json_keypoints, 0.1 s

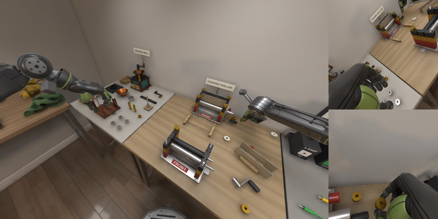R 594 -429 63, 23 11 -97, 42 -91 0, 11, tips 15 28 124, 15 63 125, 6 44 67, -10 41 60, -22 40 54. L 451 305 231, -1 0 -100, -64 77 0, 30, tips 15 -24 125, 21 -69 126, 4 -69 126, -13 -69 122, -27 -71 109. Base. Camera 106 7 552, 74 6 -67, 8 -100 0
{"right": {"points": [566.0, -441.3, 179.0, 587.1, -414.7, 62.9, 600.0, -442.3, 62.9], "thumb": [15.2, 28.1, 124.1], "index": [15.1, 63.3, 125.3], "middle": [6.5, 44.0, 66.9], "ring": [-9.6, 41.3, 59.8], "little": [-21.5, 40.0, 54.0]}, "left": {"points": [452.2, 305.7, 351.3, 435.5, 324.5, 231.3, 467.4, 286.3, 231.2], "thumb": [15.2, -24.2, 124.7], "index": [21.1, -68.8, 125.6], "middle": [4.1, -69.0, 125.7], "ring": [-13.1, -69.3, 121.9], "little": [-27.5, -71.1, 109.3]}, "base": [0.0, 0.0, 0.000]}

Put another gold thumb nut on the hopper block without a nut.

{"right": {"points": [554.0, -427.0, 185.0, 573.4, -401.2, 69.0, 584.6, -417.8, 68.9], "thumb": [15.4, 33.7, 122.7], "index": [16.2, 58.5, 124.6], "middle": [6.3, 43.9, 67.3], "ring": [-9.8, 40.8, 60.5], "little": [-21.0, 40.2, 54.7]}, "left": {"points": [452.2, 305.6, 351.4, 435.6, 324.4, 231.4, 467.4, 286.2, 231.3], "thumb": [15.4, -23.8, 124.8], "index": [21.1, -69.6, 125.6], "ring": [-13.1, -68.5, 121.9], "little": [-27.4, -71.3, 109.3]}}
